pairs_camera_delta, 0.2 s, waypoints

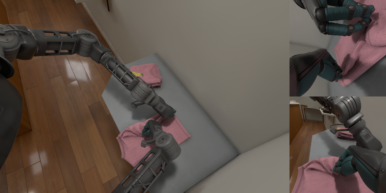R -1 176 800, -41 46 79, 9 -84 54, 0, tips 13 48 122, 21 46 124, 4 53 126, -13 47 122. L 123 85 872, 42 14 90, -64 -66 40, 0, tips 15 -37 126, 22 -50 126, 4 -48 125, -13 -47 121. Base. Camera 816, 2 -53 -85

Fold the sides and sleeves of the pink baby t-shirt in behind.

R: position x=-8 y=-11 z=-1 rotation rx=+0.2 ry=+0.6 rz=-0.4 thumb thumb_x=+7 thumb_y=+26 thumb_z=-14 index index_x=-3 index_y=-16 index_z=-8 middle middle_x=+1 middle_y=-12 middle_z=-6 ring ring_x=+0 ring_y=+0 ring_z=+0 | L: position x=-3 y=-9 z=-1 rotation rx=-0.2 ry=-0.3 rz=+0.2 thumb thumb_x=+4 thumb_y=-36 thumb_z=-17 index index_x=-3 index_y=+20 index_z=-9 middle middle_x=+1 middle_y=+9 middle_z=-5 ring ring_x=+0 ring_y=+0 ring_z=+0 | base forward=+0 left=+0 turn_left=+0.0
